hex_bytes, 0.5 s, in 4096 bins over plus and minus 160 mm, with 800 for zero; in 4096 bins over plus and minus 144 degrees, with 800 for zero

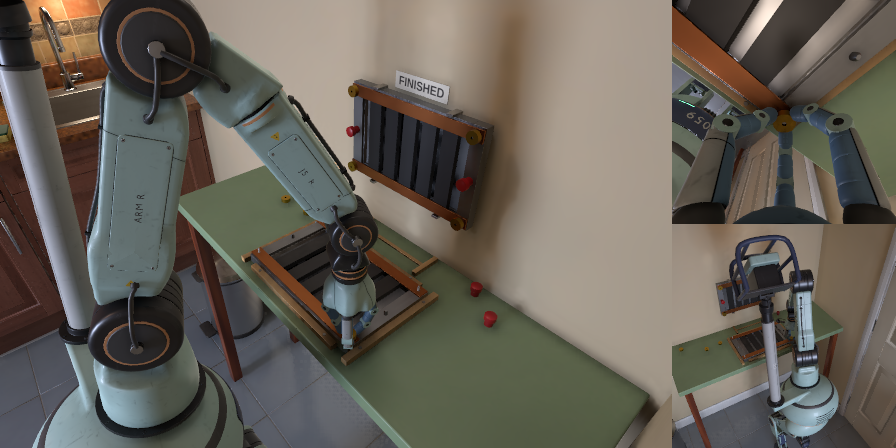R 15 633 518, 0 100 0, 81 0 -59, 20, tips 0 -17 146, 17 7 146, -15 11 146. Base. Camera 677, -1 59 80, 100 2 0

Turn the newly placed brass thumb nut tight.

7F87FE7FD8017FF92EF7780084D7C37797F67A58407A27AA800800800
